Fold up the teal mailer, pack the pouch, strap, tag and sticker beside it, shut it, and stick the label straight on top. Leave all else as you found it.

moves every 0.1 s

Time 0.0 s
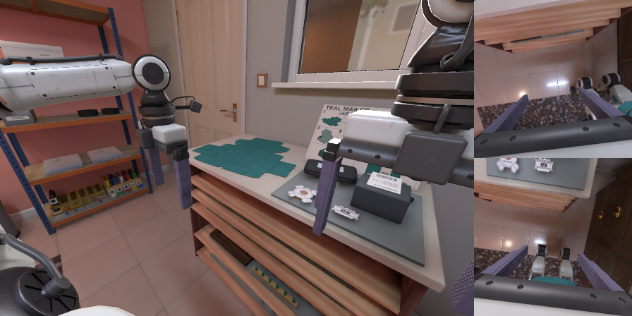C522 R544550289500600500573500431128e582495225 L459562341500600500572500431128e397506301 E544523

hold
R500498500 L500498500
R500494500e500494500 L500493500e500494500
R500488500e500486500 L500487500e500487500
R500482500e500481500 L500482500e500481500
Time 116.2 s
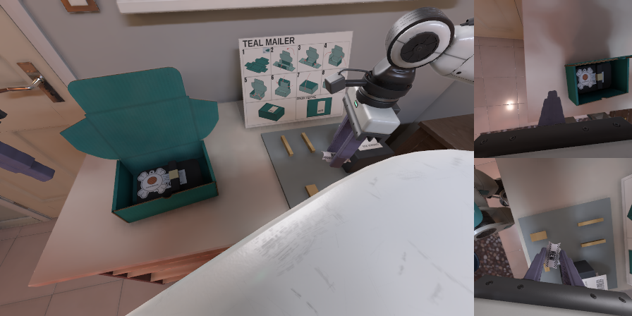C551 R559588322501600500522500598035e626532289 L398580301520598507592479532000e380515221 E469552

R443500518500525501500
R443500517500525501500
R443499517501525501500e454498551 Le500500501
R443499517501525501500
R443499513501524501500
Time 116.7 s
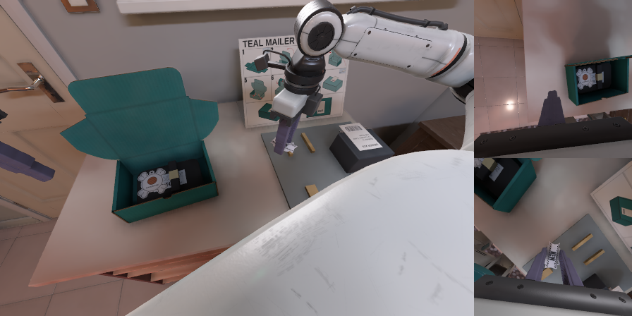C551 R528588331501600500564500577033e601532321 L398580301520598507592479532000e380515221 E469552

R442501507500522501503
R441501500500518501500
R442501493501514501500e445496521 Le500500499
R443501488501512501500e446494515
R443501487501512501497
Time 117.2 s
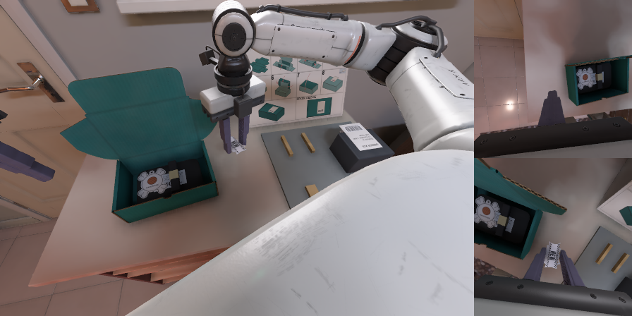C551 R495588330501600500586499552036e569531335 L398580301520598507592479532000e381515221 E469552

R443501486500512501500
R444503486500512501500
R451511489500510501509
R462520493500507501500
R479528499
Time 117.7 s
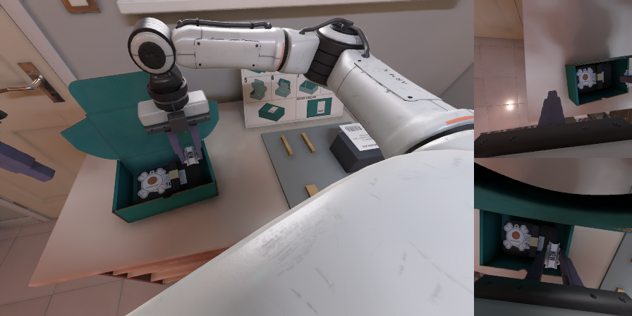C551 R468593323501600500594499534033e541533335 L398580301520598507592479532000e381515221 E469552

R493532503
R500529503
R501523501e502508500
R501517500
R500512500
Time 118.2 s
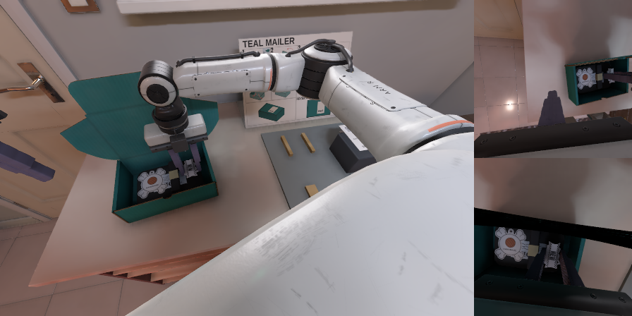C551 R466607324500600500594500533035e540539334 L398580301520598507592479532000e381515221 E469552

hold
R500502501
hold
hold
R500500500500501500514
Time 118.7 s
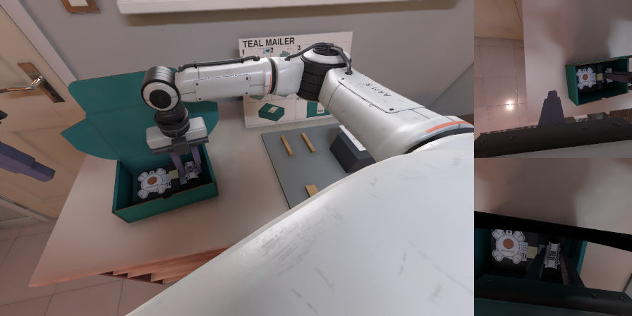C551 R466609324500600500594500533035e540540334 L398580301520598507592479532000e380515221 E469552

hold
hold
hold
hold
hold
R500498500
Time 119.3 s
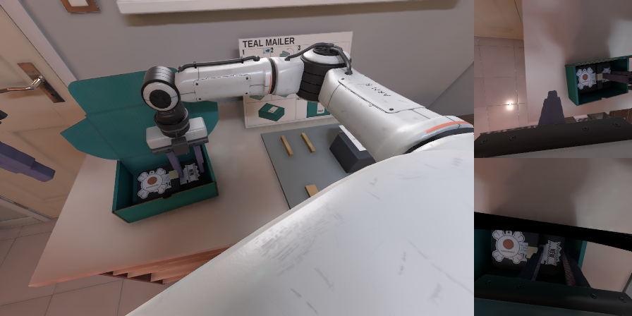C551 R466609324500600500595500532049e540540334 L398580301520598507592479532000e380515221 E469552

R500491500
R500482500
R500471500
R500462500
R499458500
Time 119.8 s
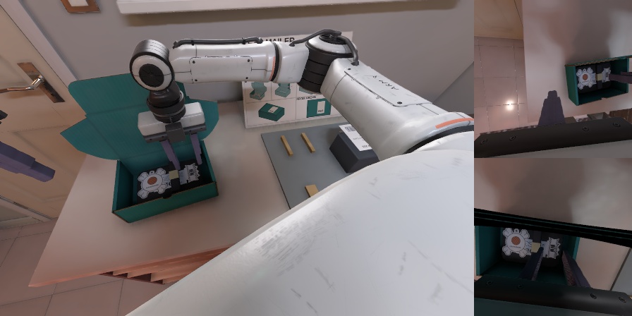C551 R466597324500600500595500532049e540535335 L398580301520598507592479532000e380515221 E469552

R497457499e493475498
R494453499
R491448499
R490447500e487463491
R489447500e488455487
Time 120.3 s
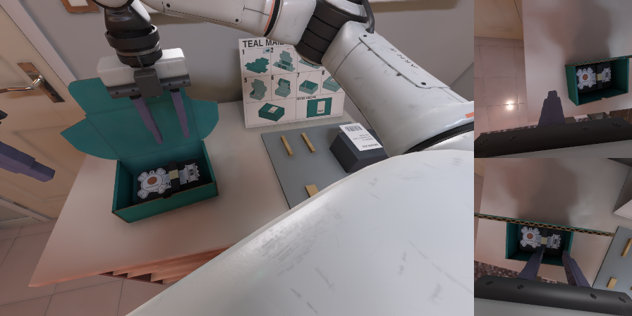C551 R462570324500600500595500532049e535519332 L398580301520598507592479532000e380515221 E469552

R489447499e488456484
R489447500e487458480
R487449504e483461477
R483454509e477469474
R479468518e471483476
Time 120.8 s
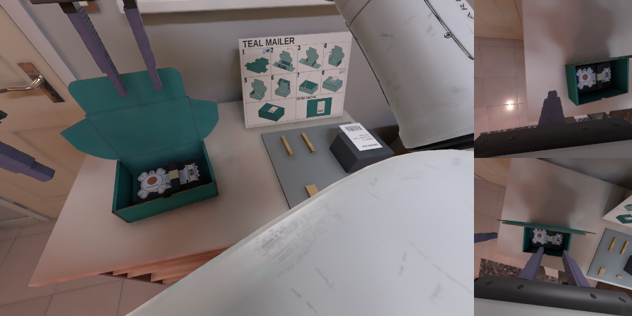C551 R455541326500600500595500532049e526496320 L398580301520598507592479532000e380515221 E469552

R477483527
R480495529
R487506524501500500500
R493511517
R498512508
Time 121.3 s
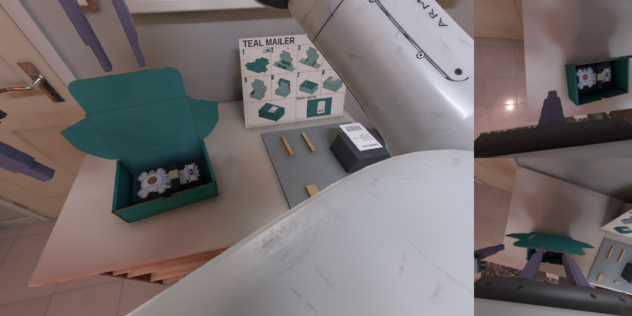C551 R446538338501600500594500533049e511498312 L398580301520598507592479532000e381515221 E469552

R500509501
R501506498
R501504496
R502504495
R502506494
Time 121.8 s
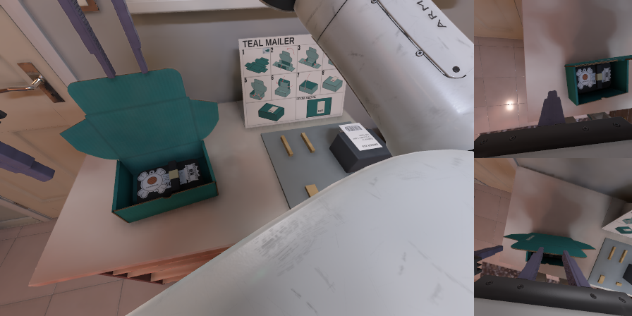C551 R446541337500600501595500533049e514499315 L398580302520598507592479532000e380515222 E469552

R502507492
R503509491
R503511490
R504514489
R504516488e512502508
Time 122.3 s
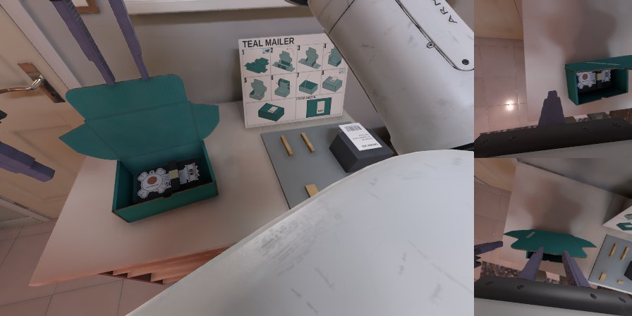C551 R448541331499600501595500533049e518498318 L398580302520598507592479532000e380515222 E469552

R505521484e513502509
R507527479
R507530478
R507527480
R506525483
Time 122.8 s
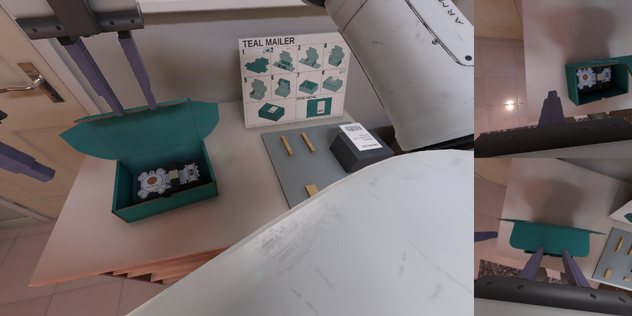C551 R452551319500600501595500533049e526500322 L398580301520598507592479532000e380515221 E469552

R505527487
R503528491
R501525496
R500519499e501504502
R500510500e501500500
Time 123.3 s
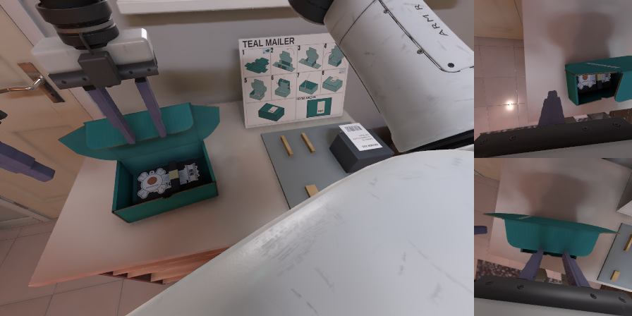C551 R454564315500600501595500533049e528504325 L398580301520598507592479532000e380515221 E469552

Re500501500
hold
hold
R500495500
R500488500500500500460
